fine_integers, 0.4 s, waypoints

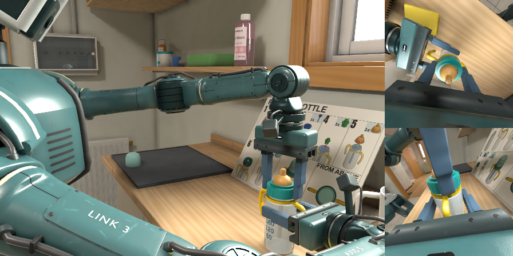R 533 -51 965, -30 95 -9, 95 30 1, 59. L 532 -53 1011, 0 -1 -100, -50 87 -1, 58. Base. Camera 230 -571 1244, 22 96 -19, 97 -22 0
53277,-5140,96481,-10358,-14180,-9532,5898,53230,-5278,101091,8132,-30306,114,5802,0,0,0

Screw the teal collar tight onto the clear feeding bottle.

53301,-5221,96436,-10339,-14165,-9533,4633,53455,-5295,100862,-6309,-30888,232,4443,-16,-14,0
